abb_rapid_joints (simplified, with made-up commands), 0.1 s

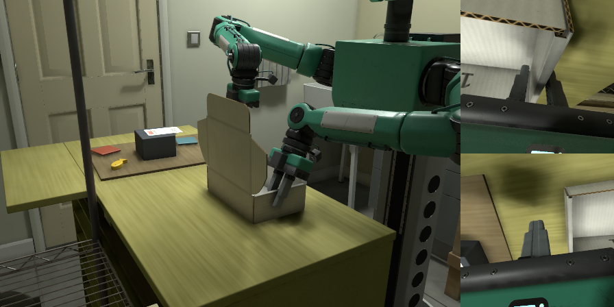R joints 113 37 -107 114 103 -87 73, 511 -155 157, 1 -12 -99, 0 99 -12, 0. L joints 85 38 -95 116 -125 83 -98, 589 133 48, 47 6 -88, -1 100 6, 25. Torso joints 656. Base. Camera 1119 846 463, -47 -82 -32, -87 50 0
T_ROB_R: MoveAbsJ [112.8,37.0,-106.6,113.8,102.8,-86.8,73.0], v10, fine, tool0;
T_ROB_R: g_MoveTo 0.0;
T_ROB_L: MoveAbsJ [85.3,37.7,-94.7,116.2,-125.4,83.4,-98.1], v10, fine, tool0;
T_ROB_L: g_MoveTo 25.0;
Set_torso [656.1];
Set_base [0.0,0.0,0.0];

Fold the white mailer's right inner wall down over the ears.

T_ROB_R: MoveAbsJ [114.7,46.0,-105.9,122.3,104.0,-86.3,72.8], v400, fine, tool0;
T_ROB_L: MoveAbsJ [88.5,35.3,-92.7,112.9,-113.8,89.4,-101.4], v200, fine, tool0;
Set_torso [657.2];
Set_base [0.0,0.2,0.0];
